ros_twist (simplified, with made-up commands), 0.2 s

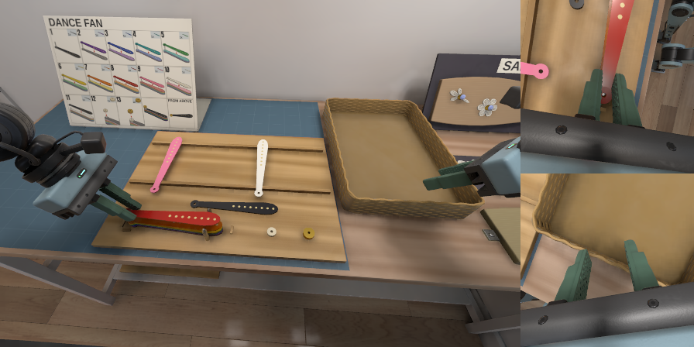R 489 -310 121, 42 29 -86, 56 -83 -1, 39. L 420 265 67, -1 -47 -88, -100 3 0, 13. Base. Camera 215 4 431, 65 4 -76, 6 -100 0

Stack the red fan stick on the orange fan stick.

right_twist: {linear: {x: 0.000, y: 0.000, z: 0.000}, angular: {x: 0.00, y: 0.00, z: 0.00}}
right_gripper: {position: 0.040}
left_twist: {linear: {x: 0.000, y: 0.000, z: -0.018}, angular: {x: 0.00, y: 0.00, z: 0.00}}
left_gripper: {position: 0.010}
cmd_vel: {linear: {x: 0.000, y: 0.000}, angular: {z: 0.00}}
